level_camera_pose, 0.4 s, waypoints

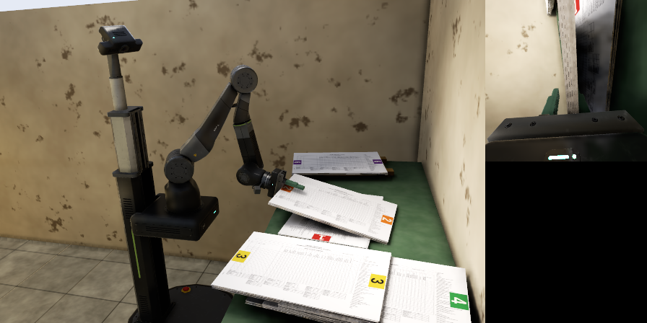R 182 638 1462, 88 22 -41, -20 98 9, 27. Base. Camera 1562, -2 33 95, 100 6 0
R546660615588522459480598509027 B500500500

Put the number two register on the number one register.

R546659615588522459480597509091
